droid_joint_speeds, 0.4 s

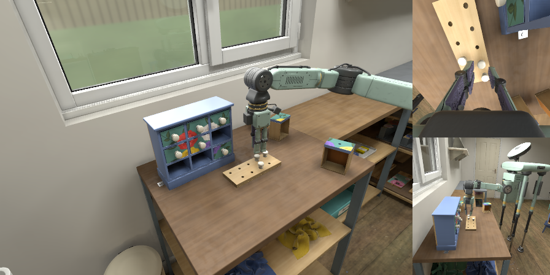R joints 22 94 -80 85 93 -100 8, 761 196 82, 0 0 -100, 82 -57 0, 30. Torso joints 571. Base. Camera 425 839 528, 59 -65 -48, -77 -63 -10

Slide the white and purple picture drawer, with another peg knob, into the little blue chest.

[0.02, -0.07, -0.04, 0.03, -0.06, 0.05, 0.00, 0.75, 0.000, 0.000, 0.000, 0.000]
